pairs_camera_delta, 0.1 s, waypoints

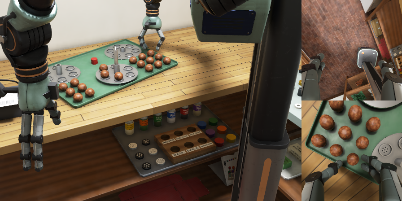R 3 -255 1756, -3 91 42, -96 -13 23, 44, tips 0 -31 146, 12 30 147, -12 30 147. L -217 80 764, 1 85 52, 9 -52 85, 126, tips 0 75 145, 12 -74 147, -12 -74 147. Base. Camera 1620, -1 -85 -52

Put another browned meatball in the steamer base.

R: position x=+0 y=+4 z=+3 rotation rx=+0.0 ry=-0.1 rz=-0.3 grip=-1 index index_x=+0 index_y=-1 index_z=+0 middle middle_x=+0 middle_y=-1 middle_z=+0 | L: position x=+0 y=+0 z=-1 rotation rx=+0.0 ry=+0.0 rz=+0.1 | base forward=+0 left=+0 turn_left=+0.0
